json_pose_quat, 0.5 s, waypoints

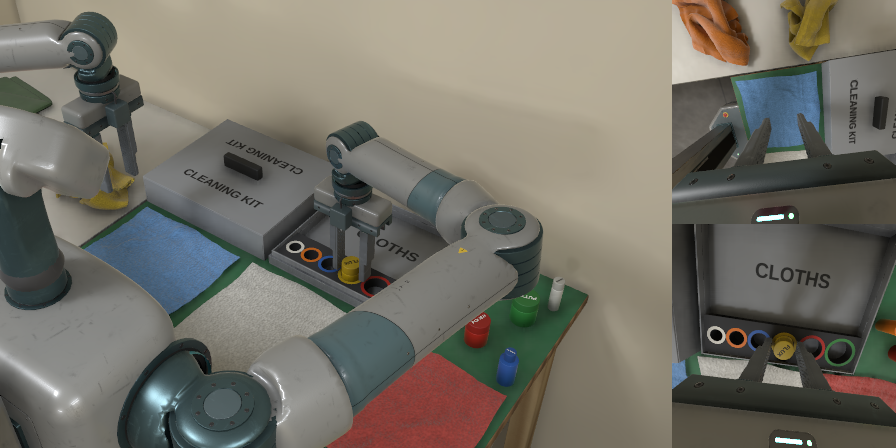R 616 -21 43, 1 0 -100, 1 -100 0, 45. L 441 352 188, 0 -1 -100, 100 0 0, 49. Base. Camera -268 -618 1048, 62 44 -65, 58 -81 0
{"right": {"position": [0.616, -0.021, 0.043], "rotation": [0.000, 1.000, 0.004, 0.003], "gripper": 0.045}, "left": {"position": [0.441, 0.352, 0.188], "rotation": [0.003, 0.706, 0.708, -0.001], "gripper": 0.049}, "base": [0.000, 0.000, 0.000]}

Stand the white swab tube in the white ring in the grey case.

{"right": {"position": [0.621, -0.031, 0.089]}, "left": {"rotation": [0.003, 0.707, 0.707, -0.001]}, "base": [0.000, 0.000, 0.001]}
